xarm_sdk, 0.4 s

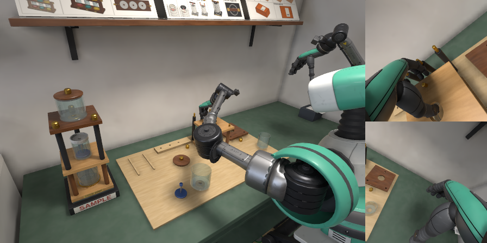R 438 -340 414, 0 0 -100, 98 -18 0, 96, tips 15 -12 123, 21 106 124, 4 106 125, -13 107 122, -28 104 102. L 671 10 159, -1 2 -100, -100 2 1, 66, tips 15 -6 124, 24 -87 125, 6 -87 126, -10 -40 63, -22 -39 56. Base. Camera -79 665 660, 74 -48 -46, -54 -84 2
right.set_servo_cartesian([438.0, -340.3, 413.9, -179.8, 0.3, 79.5])
right.set_gripper_position(850)
right.move_thumb(15.0, -12.0, 123.1)
right.move_index(21.1, 105.6, 124.2)
right.move_middle(4.0, 106.3, 125.3)
right.move_ring(-12.5, 106.7, 121.6)
right.move_little(-28.1, 104.4, 102.2)
left.set_servo_cartesian([671.1, 10.0, 159.5, 179.2, 1.1, -91.2])
left.set_gripper_position(588)
left.move_thumb(15.1, -6.0, 124.5)
left.move_index(23.9, -87.4, 125.2)
left.move_middle(6.3, -87.4, 125.5)
left.move_ring(-9.6, -39.7, 62.8)
left.move_little(-21.8, -39.1, 56.2)
base.move(0.0, 0.0, 0.0)

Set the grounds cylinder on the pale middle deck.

right.set_servo_cartesian([437.6, -340.2, 414.1, -179.8, 0.3, 79.5])
right.move_thumb(14.9, -12.0, 123.1)
left.set_servo_cartesian([633.2, -28.3, 194.8, 179.8, 1.0, -99.4])
left.set_gripper_position(675)
left.move_thumb(15.1, -1.0, 124.5)
left.move_index(23.9, -92.4, 125.2)
left.move_middle(6.3, -92.4, 125.5)
left.move_ring(-9.6, -39.5, 65.9)
left.move_little(-21.3, -38.6, 59.3)
